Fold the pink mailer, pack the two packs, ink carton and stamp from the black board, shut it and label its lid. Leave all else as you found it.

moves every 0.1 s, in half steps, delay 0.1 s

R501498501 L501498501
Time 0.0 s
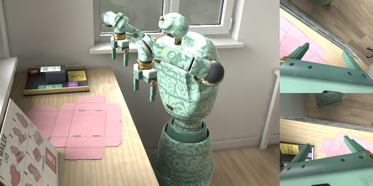C526 R478656658500600500557500418110e459616726 L510658567499600500557500418110e579624556

R501496501 L501496501
R501488501e504490501 L501488501e503484506
R503480503e506480503 L503478503e507468510
R503470503499500501500e510472504 L504468504499500501500e508460512
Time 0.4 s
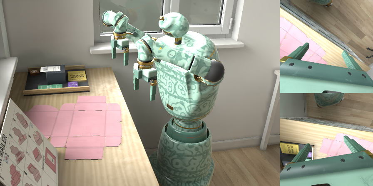C526 R478655658500600500557500418110e459615726 L510656567499600500557500418110e579623556

R504462501e513464504 L503462503e506456514
R503456500e516458504 L503456500e506450517
R501448501e517452505 L503448500e505446518
R503452503e516454504 L501450501e503450517
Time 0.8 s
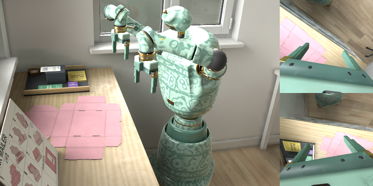C526 R479644659499600500557500418110e463604728 L511645567499600499557500418110e581610561

R501456501e516454504 L500454503e503452514
R500456500e516454504 L501456501e503454514
R501458501e513458504 L500460500e505458513
R501460501e513458504 L501460501e503458511
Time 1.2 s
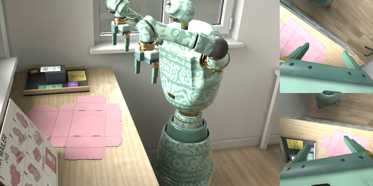C526 R479634659499600500557500418110e466594728 L511635568499600500557500418110e581599564

R500458500e513456504 L501458501e502456513
R500456500e514456502 L501456501e502456513
R500458500e513458504 L500458500e502458513
R501460501e511458502 L500460500e500460511
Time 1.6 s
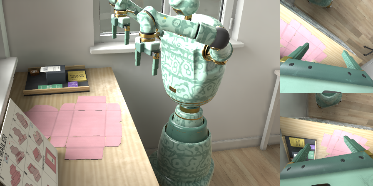C526 R479626659500600500557500418110e469587729 L511627568499600500557500418110e582592566

R501456501e511456502 L500458500e500456511
R501456501e513454501 L501456501e502454513
R500460500e511456502 L501458501e502458510
R500456500e513456501 L500456500e500458511
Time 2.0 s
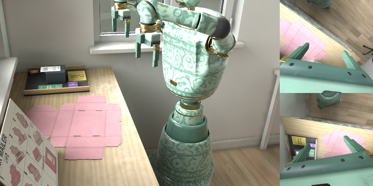C526 R479616659499600500557500418110e472574729 L511617568499600499557500418110e582580570

R500458500e510458501 L499458499e499460510
R500462500e510460501 L500462500e500462508
R500462500e510460501 L501462501e500462508
R501462501e510460501 L501462501e500462508
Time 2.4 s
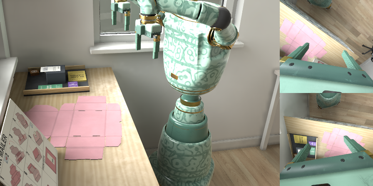C526 R479608659500600500557500418110e474567729 L511609567499600499557500418110e581573571

R501460501e508460500 L500462500e497462509
R500460500e508460500 L500462500e497462509
R500462500e508460500 L500460500e497462509
R500462500e508460500 L500462500e497464509
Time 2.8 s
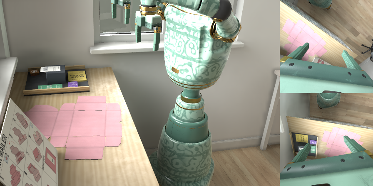C526 R479599659499600500557500418110e476558730 L511600567499600499557500418110e581564573

R500464500e507462498 L500466500e497466506
R500470500e504466498 L500470500500500500500e499468504
R500476500500500500500e501470499 L500476500e499472501
R500486500e501480499 L500486500e500484500
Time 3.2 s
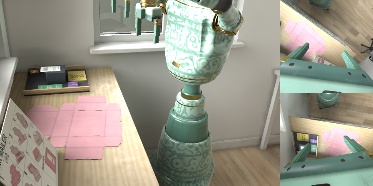C526 R478592658499600500557500418110e477550730 L510593567499600500557500418110e581557575

L500494500500500500500
hold
hold
R501496501500500500500
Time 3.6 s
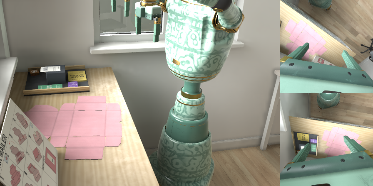C526 R478591658500600500557500418110e478548730 L510592567499600500557500418110e581555575

hold
hold
B501503498
B504508494
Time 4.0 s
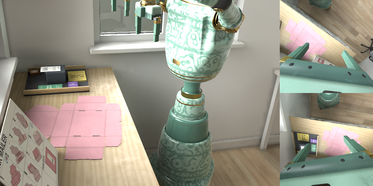C526 R478591658500600500557500418110e478548729 L510592567499600500557500418110e581555575

B507513490
B509518486
B512523482
B514528478
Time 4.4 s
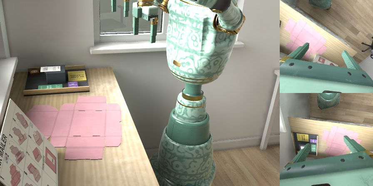C526 R478591655500600500554500416110e480548727 L507592562499600500554500416110e578555569

B517532475
B519536472
B521540469
B523543466
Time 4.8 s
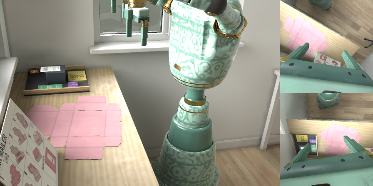C526 R477591646500600500546500411110e486548716 L497592551499600500546500411110e568555549

B524545464
B526548462
B527550462
B527551461
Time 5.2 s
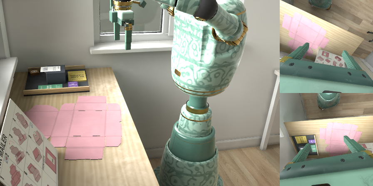C526 R474591635500600500535500406110e491548704 L483592539499600500535500406110e553555529

B527550460
B527551460
B527550461
B526549461
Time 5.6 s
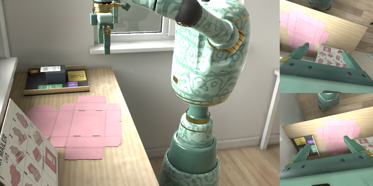C526 R470591623500600500523500403110e496548690 L467592527499600500523500403110e536555508

B525547463
B524545465
B522542467
B521539470
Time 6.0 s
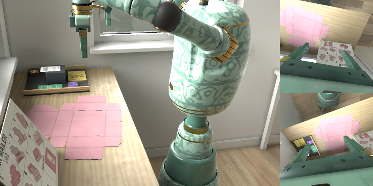C526 R466591613500600500512500401110e498548677 L452592518499600500513500401110e518555493

B519535473
B516531476
B513527479
B511522483
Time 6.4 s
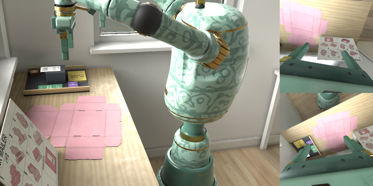C526 R461591607500600500505500400110e499548668 L440592513499600500505500400110e505555482

B509517487
B506511491
B503506495
hold
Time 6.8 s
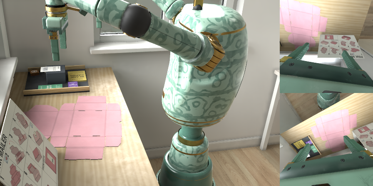C526 R460591605500600500502500400110e499548665 L436592511499600500502500400110e499555479

hold
hold
hold
hold
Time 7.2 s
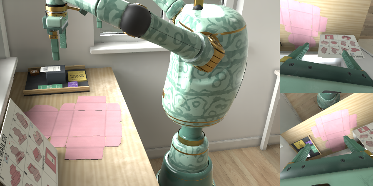C526 R460591605500600500502500400110e499547665 L436592511499600500502500400110e499555479

hold
R503502497497502500500
R504506490494504497500
R505512483488508495500e496508504
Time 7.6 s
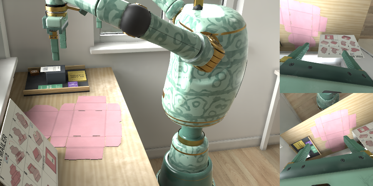C526 R460592604501600498500498400110e498548665 L436592511499600500502500400110e499555479

R506516476484512491500e496512507
R509520470480516489500e493516507
R510520463474522487500e492522512
R513520454470526480500e491526513
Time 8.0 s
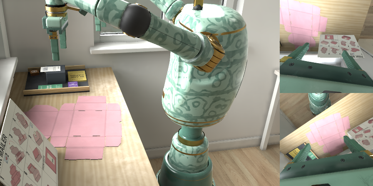C526 R462596597507598483487484402110e497552667 L436592511499600500502500400110e499555479

R515518446465532476500e489528512
R516512439462540470500e491532516
R517504434459546462500e491538519
R513496433456552453500e489544520
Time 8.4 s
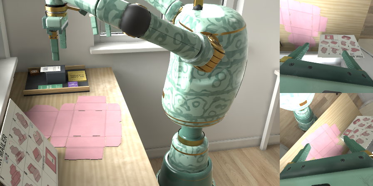C526 R465599584519586453454465418110e495559669 L436592511499600500502500400110e499555479

R505488433454558444500e491546522
R494478437455564434500e494546521
R481470444456568424500e495550523
R464464453456572412500e500552527
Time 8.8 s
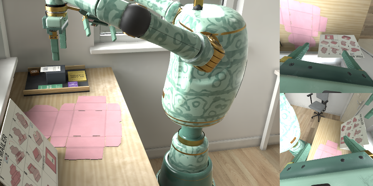C526 R463595570522553418410480463110e493568674 L436592511499600500502500400110e499555479

R445466468457574402500e501554525
R425478487457576391500e505558527
R408494507458578384500
R398516528458576378500
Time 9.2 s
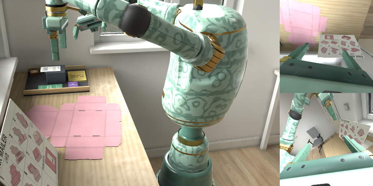C526 R448590566494515401416553513110e494579678 L436592511499600500502500400110e499555479

R394544546457576376500
R398574563459576374500
R411606578459576374500
R431632592460578375500
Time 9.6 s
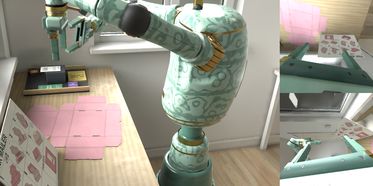C526 R425606579450512414506599510110e496591683 L436592511499600500502500400110e499555479

R458654598465578377500
R487664600469578384500e520538519
R518668598473578391500e522532520
R546662597479576399500e522530518
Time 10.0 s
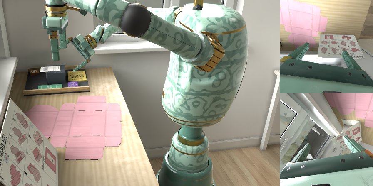C526 R421641601433548444573555460110e501600688 L436592511499600500502500400110e499555479

R567650595488574407500e522526518
R584634589496572414500e519524512
R593614582500566424500e517522511
R596594573505560433500e516516509
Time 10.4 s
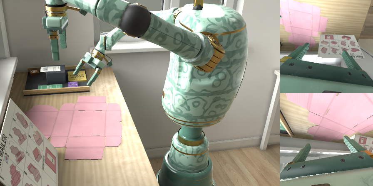C526 R438670620454584471559505419110e506606692 L436592511499600500502500400110e499555479

R594576569511554442500e514514508
R588556561514546450500e512514505
R580542552514538458500e510510507
R568532544513532466500e507506504
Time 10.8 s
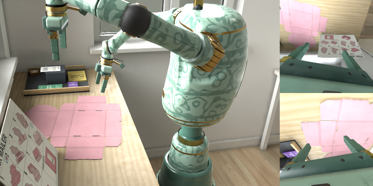C526 R458684633481598490526495404110e510608694 L436592511499600500502500400110e499555479

R559524536513528471500e506504503
R548516528511520477500e504506501
R535510521508514483500
R522504515507510490500
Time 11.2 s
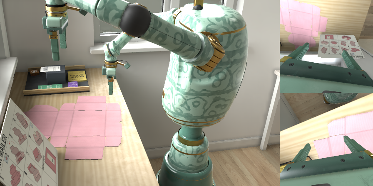C526 R468688640498600499509499400110e511609694 L436592511499600500502500400110e499555479

R510500507
R504500501
hold
hold
hold
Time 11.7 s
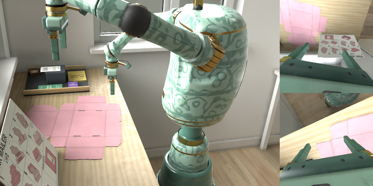C526 R469689641500600500507500400110e511609694 L436592511499600500502500400110e499555479

R500508500500500500473 L517540508500500500489
R500516500500500500460 L533582517500498500477
R501518499500500500460 L539596520
R501518499499500499460 L539594520500500500490
